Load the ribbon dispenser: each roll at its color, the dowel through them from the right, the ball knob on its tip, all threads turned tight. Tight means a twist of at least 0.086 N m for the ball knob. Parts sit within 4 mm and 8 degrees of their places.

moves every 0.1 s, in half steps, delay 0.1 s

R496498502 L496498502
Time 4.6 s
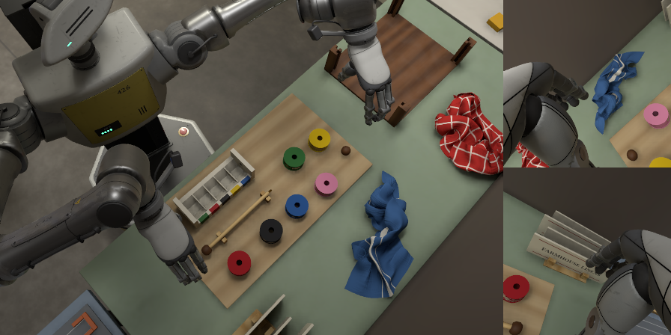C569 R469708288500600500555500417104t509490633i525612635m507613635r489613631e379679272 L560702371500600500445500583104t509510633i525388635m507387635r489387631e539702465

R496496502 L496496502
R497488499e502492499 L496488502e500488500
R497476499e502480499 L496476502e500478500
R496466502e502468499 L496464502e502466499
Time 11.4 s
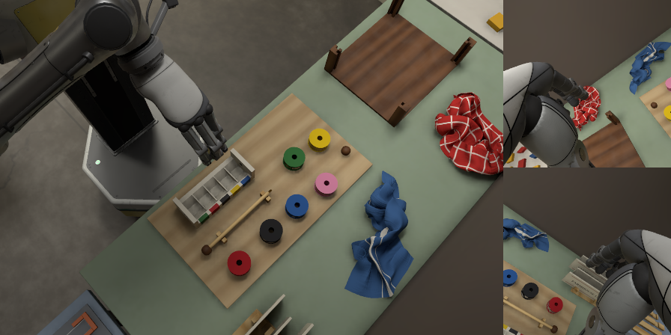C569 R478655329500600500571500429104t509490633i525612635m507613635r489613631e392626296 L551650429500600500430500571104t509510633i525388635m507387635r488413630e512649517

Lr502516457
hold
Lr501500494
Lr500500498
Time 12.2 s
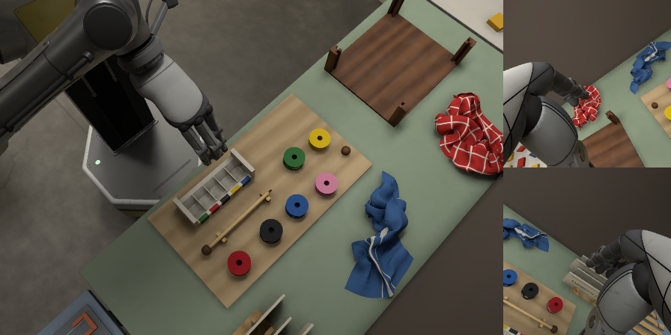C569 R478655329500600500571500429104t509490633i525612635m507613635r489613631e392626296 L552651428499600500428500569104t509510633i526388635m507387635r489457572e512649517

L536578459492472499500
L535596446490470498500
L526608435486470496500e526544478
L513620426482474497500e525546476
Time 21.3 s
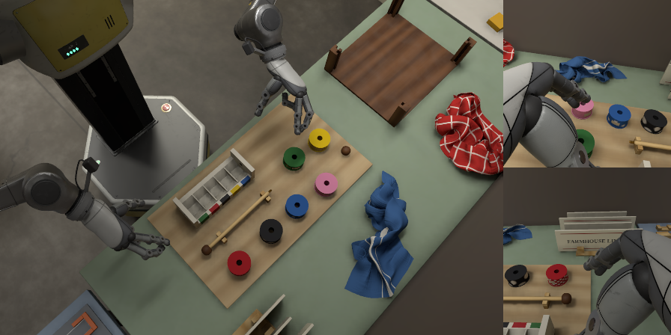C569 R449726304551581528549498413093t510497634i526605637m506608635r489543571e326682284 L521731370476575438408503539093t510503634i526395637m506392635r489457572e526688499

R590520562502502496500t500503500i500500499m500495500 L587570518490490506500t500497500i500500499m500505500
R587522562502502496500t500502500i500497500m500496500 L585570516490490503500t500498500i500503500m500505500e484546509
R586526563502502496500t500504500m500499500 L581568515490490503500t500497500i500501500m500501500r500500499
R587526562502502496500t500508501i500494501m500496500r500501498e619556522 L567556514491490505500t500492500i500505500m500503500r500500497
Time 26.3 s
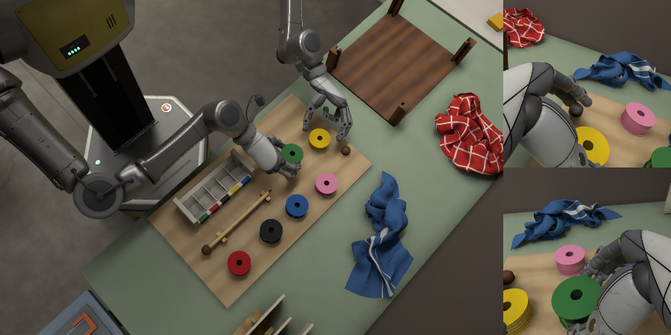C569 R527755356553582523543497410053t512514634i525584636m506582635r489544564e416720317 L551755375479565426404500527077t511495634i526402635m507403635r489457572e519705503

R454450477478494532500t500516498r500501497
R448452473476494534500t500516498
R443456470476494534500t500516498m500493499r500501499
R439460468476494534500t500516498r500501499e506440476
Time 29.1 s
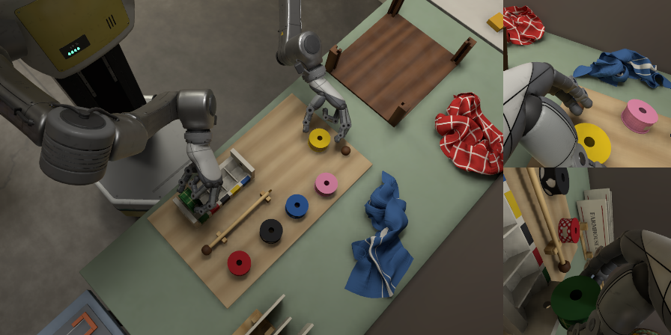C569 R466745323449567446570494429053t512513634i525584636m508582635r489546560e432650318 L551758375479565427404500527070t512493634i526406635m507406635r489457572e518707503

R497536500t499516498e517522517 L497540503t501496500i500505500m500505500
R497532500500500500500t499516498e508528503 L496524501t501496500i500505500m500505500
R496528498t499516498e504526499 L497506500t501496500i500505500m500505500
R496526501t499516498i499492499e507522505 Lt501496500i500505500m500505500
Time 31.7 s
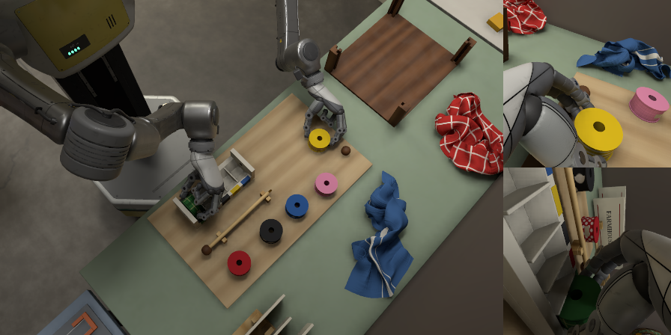C569 R466757322448566445569495428057t512512634i526586636m507584635r489546560e436658322 L551765376479565426404500527053t513485634i526415635m507417635r489454560e516713502

R497460497508498493500t499493500i500509500m500510500r500498505 L494480500t501485498
R501454489515498490500t499491500i500511500m500512500r500497507 L490468495506502495500t501485498
R504460483523496483500t499495500m499509500r500497507 L484460490515504490500t501485498
R507466478529496478500t500499500r500499506 L473458484522506486500t501484498
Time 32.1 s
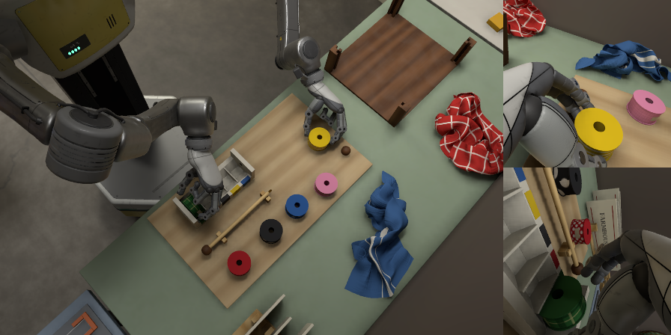C569 R467750322452571449570496429072t511505634i526594636m508593636r489544564e432651317 L550762375480566427404501527053t513485634i526415635m507417635r489454560e517710502

R509472474530496477500r500500504 L462460477530508482500t500484498
R512478468532494475500e425478438 L454462474533510480500t500484498
R515484466532494475500r500500501 L446464470534510479500t500485498
R517486464532494475500r500500501 L440464467534510479500t500484498
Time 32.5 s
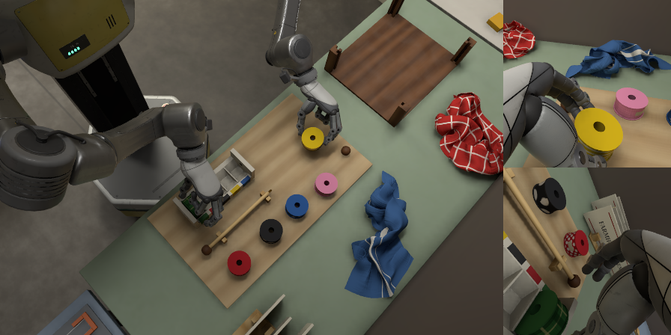C569 R470745317466587464572499431078t511504634i526598636m507598636r489543570e418644304 L544755371486581443406507533053t513485634i526415635m507417635r489454560e525698495

R518490463532494475500 L433466462534510481500t500484498e533474416
R520494459532494475500 L428466459534510481500t500484498
R520500456533496474500 L425466459534510479500t500484498
R522504455533496474500 L423468456534510479500t500484498
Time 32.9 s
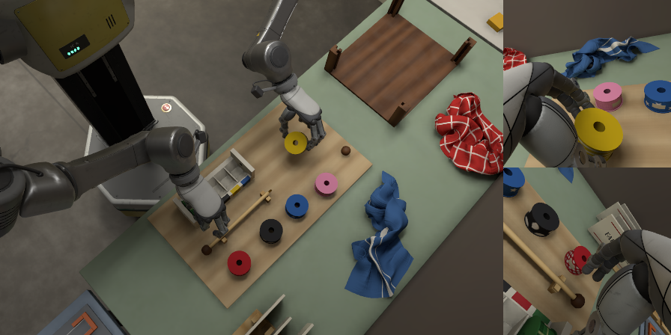C569 R476743310483597484575502434077t511504634i526598636m507598636r489543571e401646293 L531748365495593465410511541053t513485634i526415635m507417635r489454560e532692479

R523506456533494474500e433536465 L421470454533510480500t500484498e510494365
R523508456532494475500 L418472454533510480500t500484498e504488360
R523510456530496474500 L418474454533510480500t500484498
R522512455532496473500 L420480456534508479500t500484498
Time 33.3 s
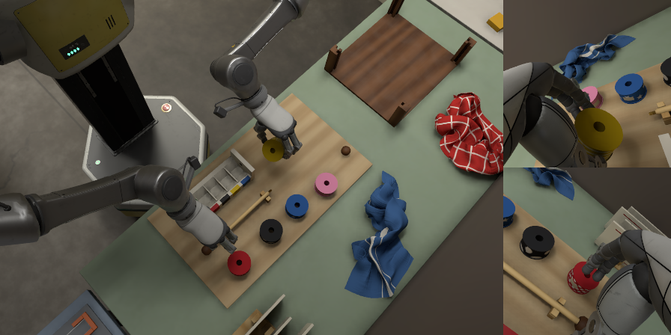C569 R482745302500600508578504438077t511504634i526598636m507598636r489543571e386652285 L516743357509599488415514551053t513485634i526415635m507417635r489454560e534691454

R520516456533494474500 L421484457534508479500t500484498e472480353
R520518459532494475500 L424488457534510481500t500484498e463454355
R523518462532496475500 L428492459534510481500t500484498e455434362
R521520466533496474500 L433498462533508480500t500484498e446432372
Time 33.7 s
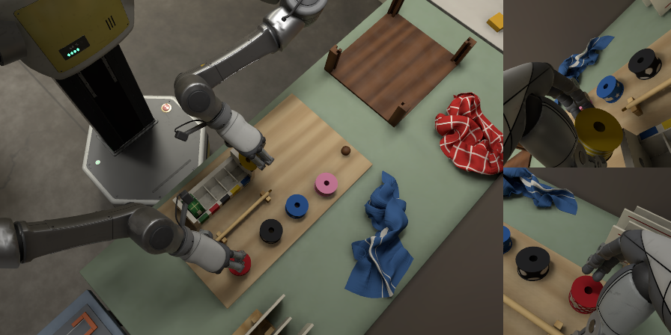C569 R487748294517594530582504443077t511504634i526598636m507598636r489543571e377662281 L501739349524596511421513560053t513485634i526415635m507417635r489454560e529686424

R518522469532496473500 L439504468533508480500t500484498e434428377
R515524471530496474500 L445510473531510481500t500484498e430432391
R515526474532496475500 L454516477531510481500t500484498e426442405
R514518480529496478500 L467514483527508485500t500484498m499507499e429452424
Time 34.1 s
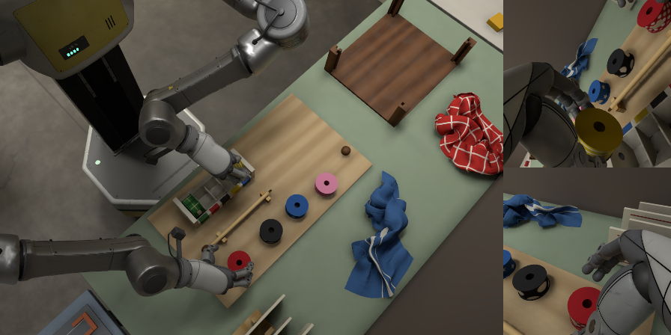C569 R492752287531580552584502447077t511504634i526598636m507598636r489543571e377670281 L488740342540586531427509567053t513485634i526415635m507417635r489454560e516671398

R509516489524498482500 L479514491519504489500t500484498i500508499e447470448
R506508495514498488500 L489506496510502494500t500484498e471484472
R501504502506500495500 Lt500484498
R500500503 Lt500484498
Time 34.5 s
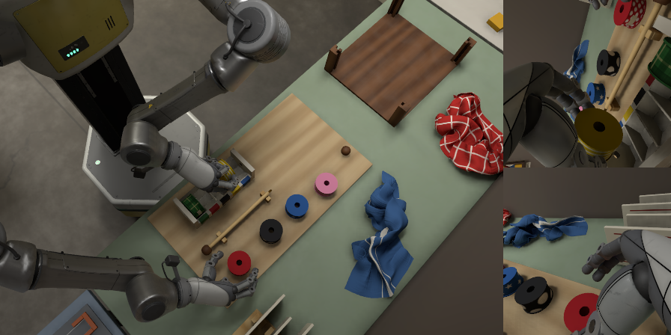C569 R494755284538565565586500449077t511504634i526598636m507598636r489543571e382674282 L484743340549576542430505571053t513485634i526415635m506417635r489454560e504664386

Lt500484498
Lt500484498i499508499
Lt500484498
Lt500484498
Lt500484498
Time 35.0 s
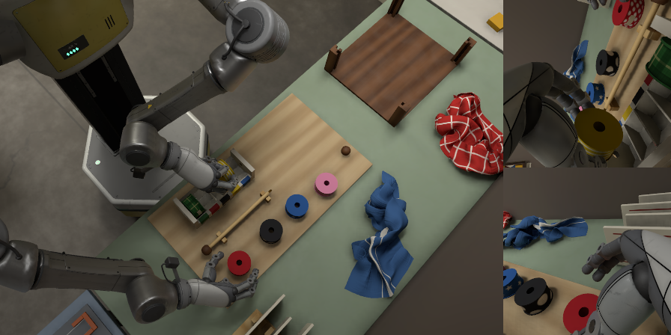C569 R494755284539564566586500449077t511504634i526598636m507598636r489543571e382675282 L484743340549576542430505571053t513485634i526415635m506417635r489454560e504664385

R500498506 Lt500484498
R501498507 L501500504t500484498
R502498509 L502500506t500485498
Lt500485498
Lt500484498
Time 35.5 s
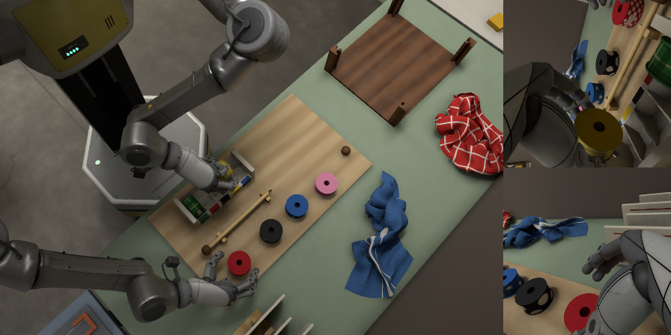C569 R495755284539564566586500449077t511504634i526598636m507598636r489543571e382675282 L484743340549576542430505571053t513485634i526415635m506417635r489454560e504664386

Lt500484498
Lt500484498
R498504504t500502500i500498500m500497500 L500502503502500499500t500485498
R498518504t501503500i500496500m500495500 L498508504503498497500t500485498e489500491
R500532506 L498520504503496497500t500484498e480494483
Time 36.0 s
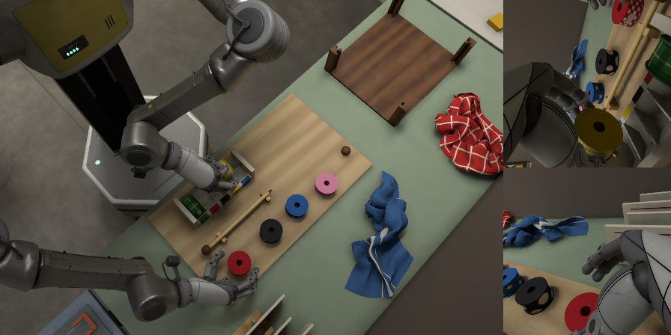C569 R495756285539564566586500449075t511505634i526597636m507596636r489543571e382675282 L484744340549576543430505571053t513485634i526415635m506417635r489454560e504664385

R500542506t501503500i500496500m500495500 L500532503503498497500t500484498e473490478
R498538504t501503500i500496500m500495500 L500536503t500484498e475494480
R498524504t501504500i500496500m500495500 L498532504t500485498e479502484
R501506504499500498500t501504500i500496500m500495500 L498526504t500485498e480496486
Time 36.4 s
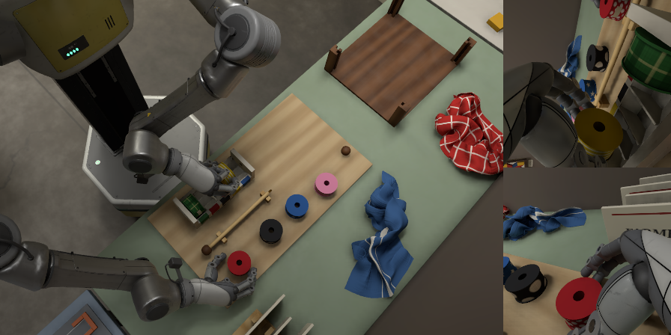C569 R495764285539564566586500449066t512509634i526592636m506590636r489543571e383682283 L484751340550574545429505570053t513485634i526415635m506417635r489454560e499663381

Rt501504500i500495500m500495500 L501526504t500484499m501506499e474494482
Rt501504500i500495500m500495500 L501522502t500484499e480496486
Rt501504500i500495500m500495500 L500518503t500484498e487506490
Rt500499500i500495500m501500500 L500510503t500485498e499508498
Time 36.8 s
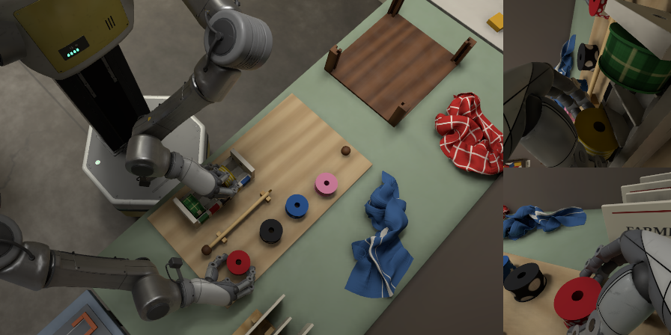C569 R495765285539564566586500449057t512512634i526586636m506585636r489543571e383683283 L484756340550574545429505570053t513485634i526415635m507417636r489454560e495661378

Rt500502500i500499500m500499500 L500504503t500485498m499507498
R498498504t501509500i499497500m500496499r500500499 Lt500485498
Rt501515499i499495499m500493498r500500497 Lt500485498
Rt501516498i499493499m500492498 Lt500485498
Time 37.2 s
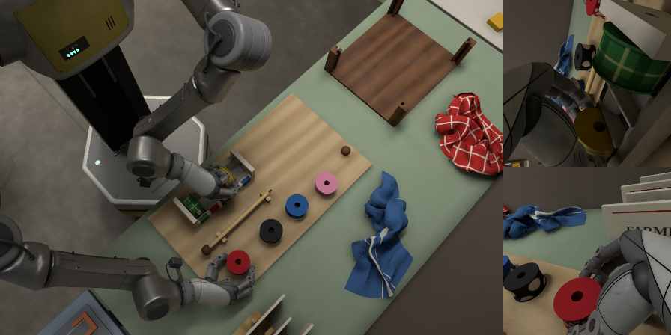C569 R495765285539564566586500449055t512513634i526585636m507584636r489543571e383683283 L484757340550574545429505570053t513485634i526415635m507417635r489454560e494662378

Rt501516498i499492499m500491498r500500497 Lt500485498
R500498503t501516498r500500497 Lt500485498m500507499
Rt501516498r500500497 Lt500485498
Rt501516498r500500497 Lt500485498
Rt501516498r500501497 Lt500485498
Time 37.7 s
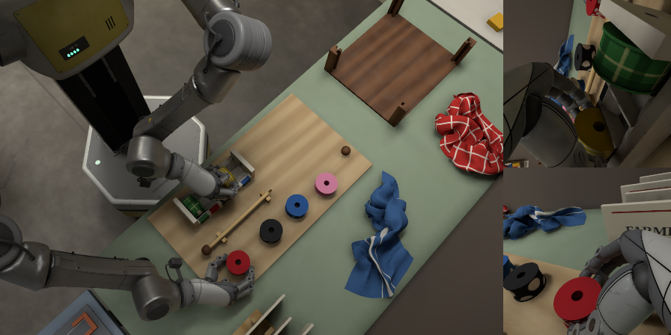C569 R495765285539564566586500449054t513514634i526584636m507583635r489543566e383683283 L484757340550574545429505570053t513485634i526415635m507416636r489454560e494662378

Rt501515498r500501497 Lt500485498
Rt501515498r500501497 Lt500485498
Rt500516498 Lt500485498
Rt500516498r500501498 Lt500492499i499504499m500504499
Rt500516498 Lt500500501i500501500m500501500
Rt500516498r500502499 Lt500501500i500499500m500499500
Rt500516498
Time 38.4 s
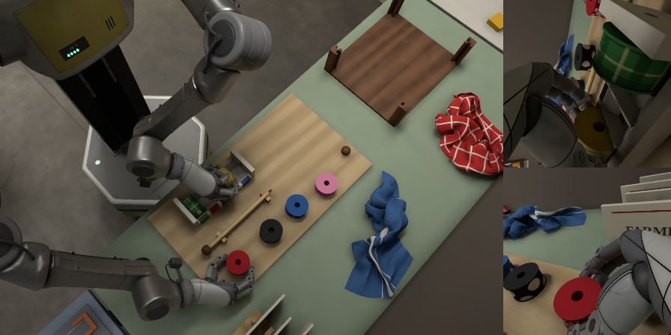C569 R495765285539564566586500449054t512513634i526584636m507583635r489545561e383683283 L484757340550574545429505570055t512487634i526414635m507416636r489454560e494662378

Rt500516498 L500496506t500500499i500499500m500499500
Rt500516498 L500488506t500501500i500499500m500499500
Rt500516498 L503474503498500501500t499505500i500495500m500495500r500500501
Rt500516498 L507458502494500505500t499507500i500492500m500490500r500502505
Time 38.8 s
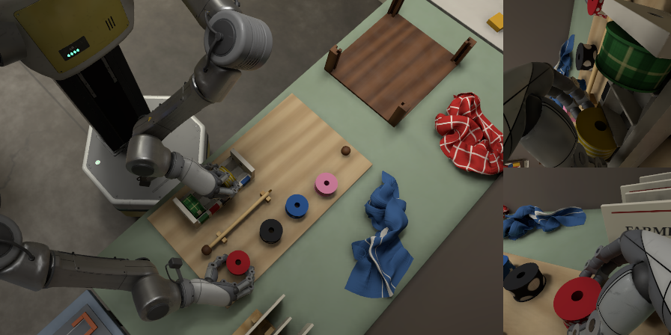C569 R495765285539564566586500449054t512513634i526584636m507583635r489547560e383683283 L484756341550574545429505570058t512488634i526413635m507414636r489454560e495661378

R498492504t500516498 L514452501488500513500t499508500i500490500m500489500r500501506
R500480506498500501500t500516498 L524456500481502521500t499505500r500501506
R499468508494502505500t500516498 L534464497477502528500r500501506
R497462515488502510500t500516498 L541472496474502531500i499500500r500501505e571476576
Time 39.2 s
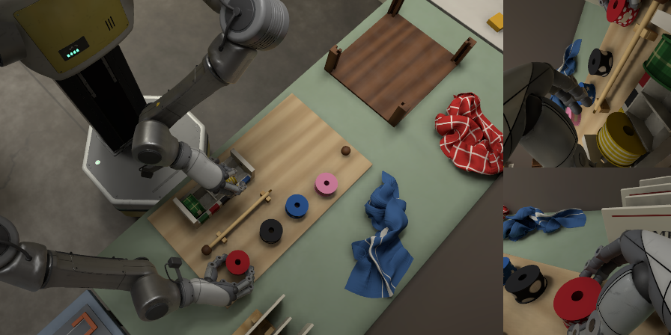C569 R495762285539565565586500449054t512513634i526584636m507583635r489547560e383682283 L487747339541584536429504571077t511496634i526402635m507403636r489455567e502654385

R494462524479504515500t500516498 L549478495474504531500
R489464533473504521500t500516498 L553484494474504531500
R484468540470506523500t500516498i500493499 L557490493474504531500
R484470543468506525500t500516498 L560496490474502531500
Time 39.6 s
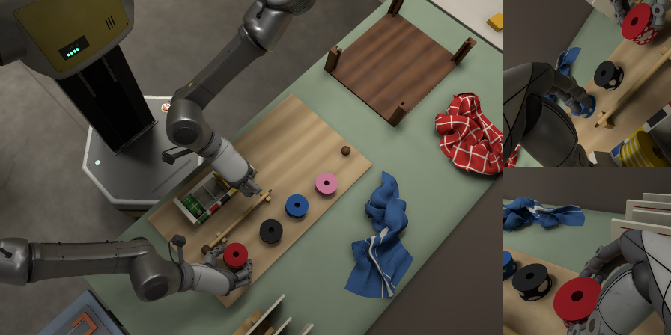C569 R493755289532579552584502446054t512513634i526584636m507583635r489547560e376677281 L497744337521596519431501572077t511496634i525403635m507402636r489456571e517651403

R484472546468504525500t500516498 L565500489474502531500
R485472550467504523500t500516498 L567504490472502529500e544532589
R483474554468506525500t500516498 L567508490471504530500e537536587
R480476557468506525500t500516498 L566512488472504532500
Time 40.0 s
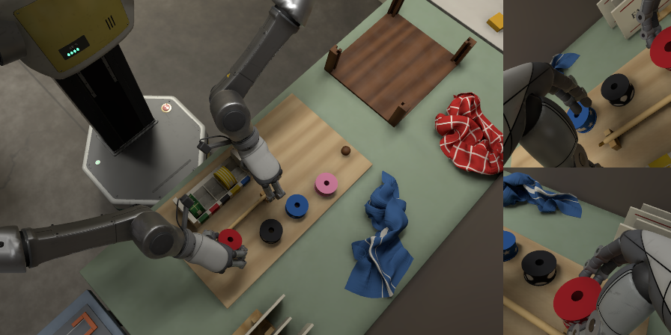C569 R489750297519593530581502441054t512513634i526584635m507583635r489547560e375673281 L509744333500600500432500573077t511496634i525403635m507402636r489456571e529655423

R477478556468504525500t500516498 L566516488474502531500
R479480558468504525500t500516498 L563518488472502529500
R479482558470506526500t500516498e575452526 L560520490471502530500
R477484559468506527500t500516498e584452533 L556522492471504530500
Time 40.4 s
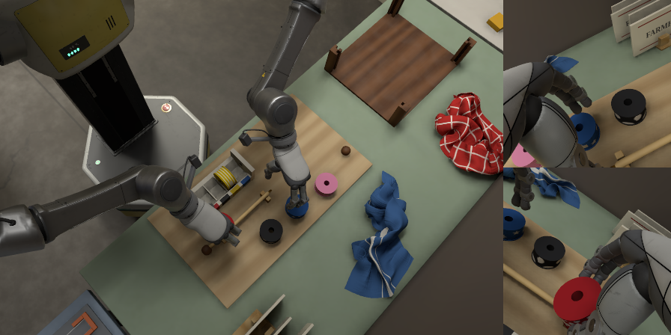C569 R484746308504600508578502437054t512513634i526584635m507583635r489547560e384665283 L522748330478596482434499575077t511496634i525403635m507402636r489456571e534664438

R477486556468506527500t500516498e586458539 L552524493474502531500
R477488554468506527500t500516498e590466547 L544526493474502531500
R479490552467506526500t500516498e595472556 L536524493474502528500
R479494549467506526500t500516498e596478563 L527524495475502526500
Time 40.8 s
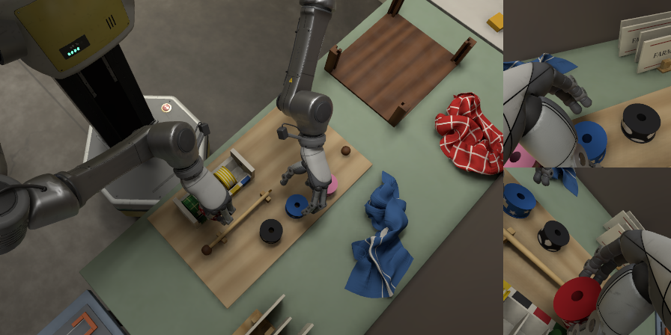C569 R479743318486598485574500433054t512513634i526584635m507583635r489547560e401656290 L532752327457583465436499577077t511496634i525403635m507402636r489456571e535674446

R481498545468506527500t500516498e590482565 L517518498483500520500
R484500540468506527500t500516498e587488570 L509508498489500509500
R486502536470506526500t500516498 L502502499495500504500
R488504532470506523500t500516498e575500572
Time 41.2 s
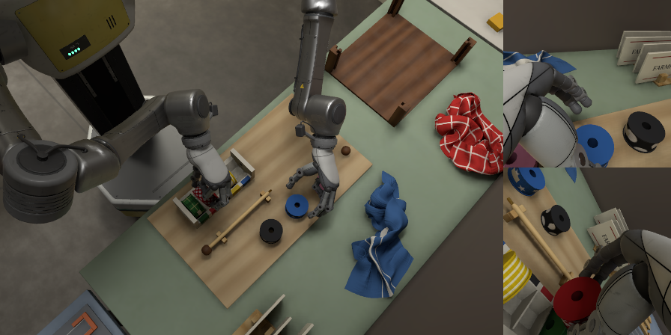C569 R475742327469588464572497431054t512513634i526584635m507583635r489547560e419652303 L535755326447574458437500578077t511496634i525403635m507402636r489456571e535682448

R490504522474506519500t500516498e564488572
R493504514483504514500t500516498e545486556
R495502507492502507500t500516498e522492529
Rt500516498e510496515
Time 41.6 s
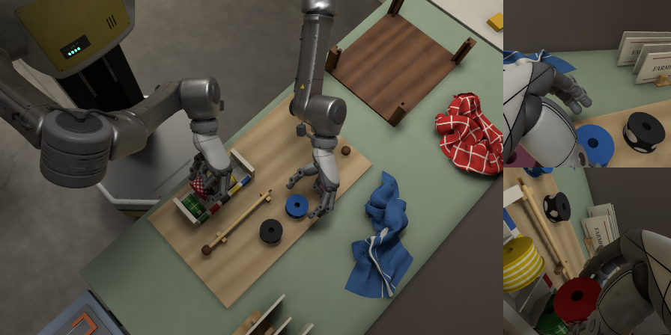C569 R474742330457577452570495429054t512513634i526584635m507583635r489547560e431650317 L535755326447573457437500578077t511496634i525403635m507402636r489456571e535683448

Rt500516498
R497498500500500500500t500516498
Rt500516498
Rt500516498
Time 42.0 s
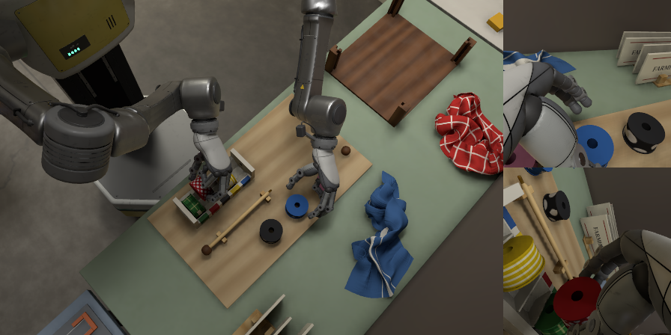C569 R473743330457577452570494429054t512513634i526584635m507583635r489547560e432649318 L535755326447573457437500578077t511496634i525403635m507402636r489456571e535683448

R497498500t500516498 L496498501
R495500497t500516498 L493498498
Rt500516498
Rt500516498
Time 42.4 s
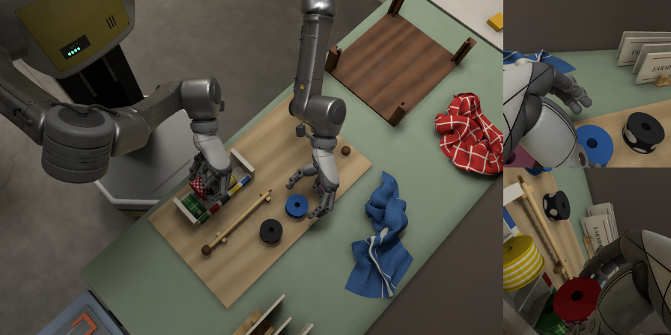C569 R473743330457577452570494429054t512513634i526584635m507583635r489547560e432649318 L535755326447573457437500578077t511496634i525403635m507402636r489456571e535683448

R497498500t500516498
Rt500516498
Rt500516498 Li500502500m500501500
R499508498t500516498 L496510501t501496500i500505500m500505500
R497520497498500501500t500516498 L496524501i500505500
R497534497t500516498 L496538501t501496500i500505500m500505500
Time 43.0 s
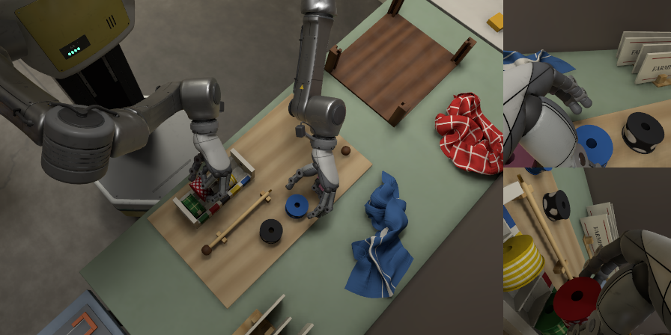C569 R473743330457577452570494429054t512513634i526584635m507583635r489547560e432650318 L535756326447573457437500578075t511495634i525405635m507404636r489456571e535684448

R499540498t500516498 L497544500t501496500i500505500m500505500
R498536501500500500500t500516498 L497536500t501496500i500505500m500505500
R496530501t500516498 L496516501t501496500i500505500m500505500
R497526500t500516498 L496502501t501496500i500505500m500505500
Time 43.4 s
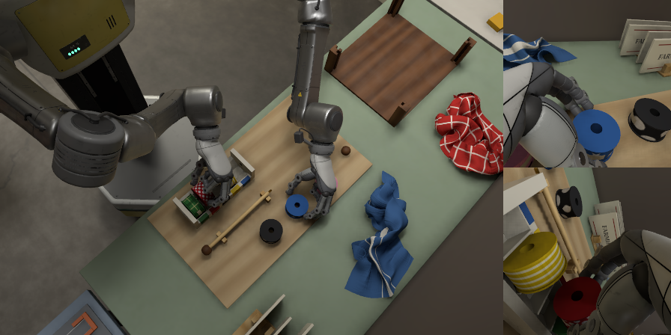C569 R474751329456576452570495429054t512513634i526584635m507583635r489547560e434656319 L535764326447573457437499578063t512490634i525411635m507411636r489456571e534691447

R497526500t500516498 Lt501496500i500505500m500506500
R496520501t500516498 Lt501496500i500505500m500506500
R497512500t500516498 Lt500501500i500499500m500506500
Rt500516498 Lt500496500i500501500m500501499
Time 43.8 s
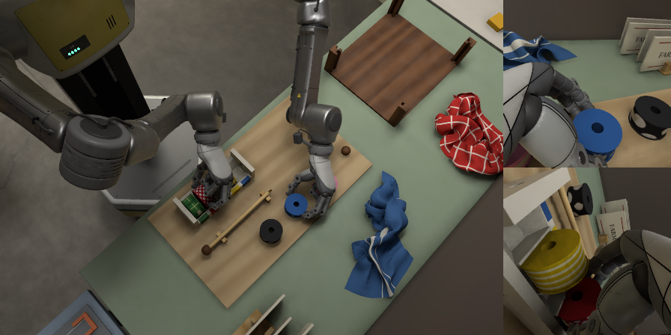C569 R473757329456576452570495429054t512513634i526584635m507583635r489547560e435661319 L535765326447573457437500578056t512488634i525415635m507417636r489456571e533692447

R497500500t500516498 Lt501490499i500504499m500503498r500500498
Rt500516498 Lt501483498i500507499m500505498r500500497
Rt500516498 Lt501484498m500507498r500500497
Rt500516498 Lt501484498i499508499m500508498r500500497
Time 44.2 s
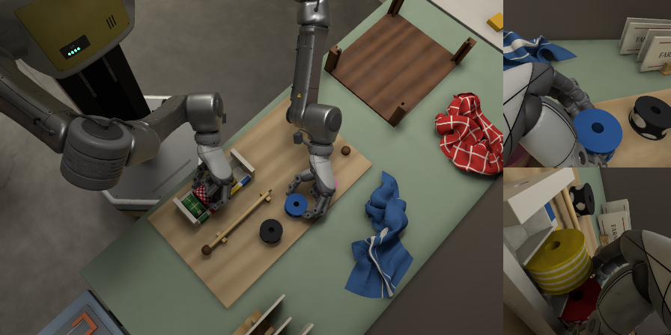C569 R474757329456576451570495429054t512513634i526584635m507583635r489547560e435661319 L535765326447573457437500578054t513486634i526416635m507417635r489456569e533692447

Rt500516498m500492499 Lt501485498i499509499r500500497
Rt500516498 Lt501485498r500500497
Rt500516498 Lt501485498r500499497
Rt500516498 Lt501484499r500499497
Rt500516498 Lt501484499m500508499r500499497
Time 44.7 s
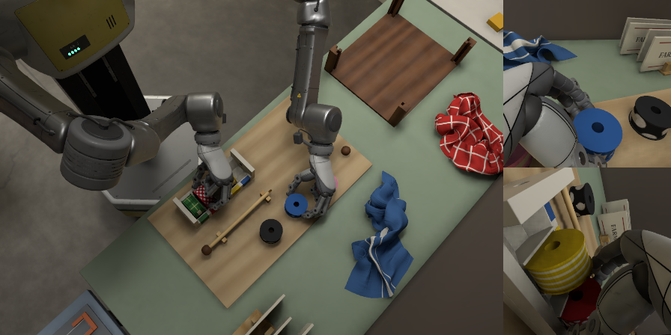C569 R473757329456576451570495429054t513513634i526584635m507583636r489547560e435661319 L535765326447573457437500578053t513486634i526416635m507417635r489455564e533692447

Rt500516498 Lt501484499r500499497
Rt500516498 Lt501484498i499508499
Rt500513499i499494500m499494499 Lt501484498r500499499
R497500500500502500500t500505500i500498500m500498500 Lt501484498
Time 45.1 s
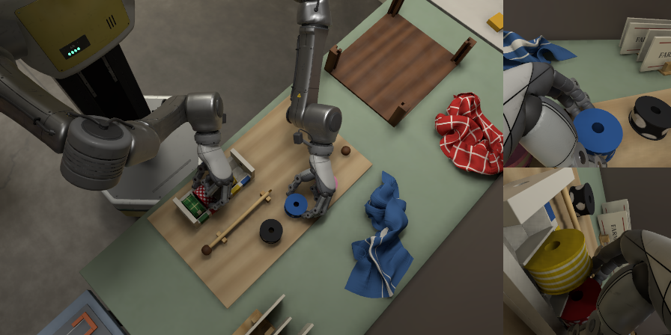C569 R473757329456576451570495429054t513513634i526584635m507583636r489547560e435661319 L535765326447573457437500578053t513486634i526416635m507418636r489454561e533692447

Rt500499500i500501500m501500500 Lt501484498
Rm500501500 Lt501484498
Rt500499500i500501500m500501500 Lt501484498
R496492501500498500500i500501500m500501500 Lt501484498
R497484500t500498500i500503500m500503500 Lt501484498
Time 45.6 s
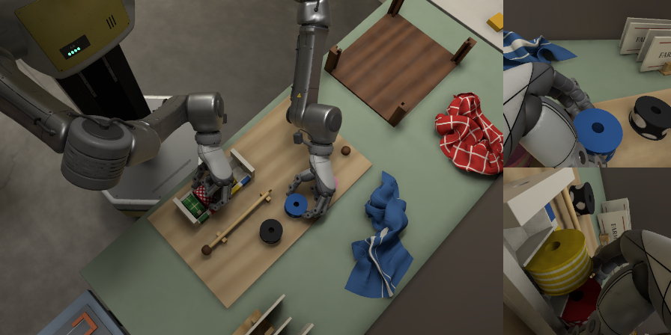C569 R474758329456576452569495428058t512511634i526586636m507585636r489547560e435661319 L535765326447573457437500578053t513486634i526416635m507418636r489454561e533692447

R499468498505500496500t499495500i500507500m500508500r500499503 Lt501484498
R502454496509498492500t499492500i500509500m500511500r500498506e478462477 Lt501484498
R508454491518496487500t499493500i499509500m500510500r500497507e464454465 Lt501484498
R512462487526496481500t499497500m500505499r500498507 L497498500499500498500t501484498
